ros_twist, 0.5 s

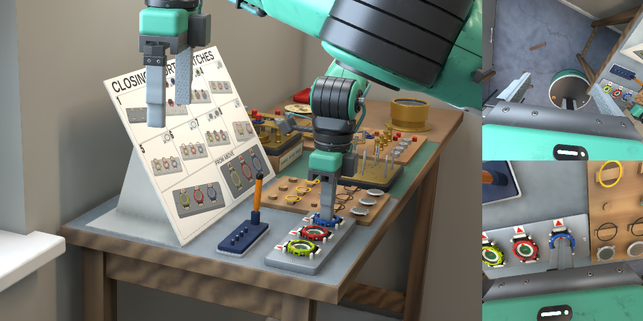R 452 -191 34, 0 0 -100, -21 -98 0, 0. L 629 217 309, 0 0 -100, 0 -100 0, 110. Base. Camera 373 1141 545, 17 -94 -30, -98 -19 4

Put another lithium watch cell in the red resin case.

right_twist: {linear: {x: 0.008, y: -0.081, z: 0.047}, angular: {x: 0.00, y: 0.00, z: 0.00}}
right_gripper: {position: 0.000}
left_twist: {linear: {x: 0.000, y: 0.001, z: 0.000}, angular: {x: 0.00, y: 0.00, z: 0.00}}
left_gripper: {position: 0.110}
cmd_vel: {linear: {x: 0.000, y: 0.000}, angular: {z: 0.000}}
